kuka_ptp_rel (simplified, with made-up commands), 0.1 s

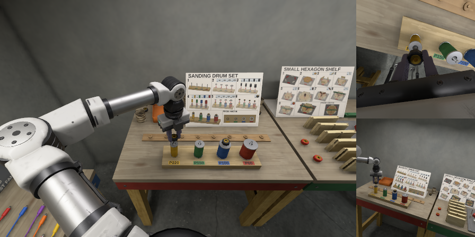R joints -60 103 88 114 77 87 -83, 683 16 157, -1 0 -100, 48 -88 0, 29. Torso joints 674. Base. Head 0 41. Camera 254 0 633, 75 0 -66, 0 -100 0

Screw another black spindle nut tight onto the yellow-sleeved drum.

PTP_REL {A1 -0.05, A2 0.08, A3 0.01, A4 -0.03, A5 -0.09, A6 0.13, A7 -0.02}
GRIP(0.3)
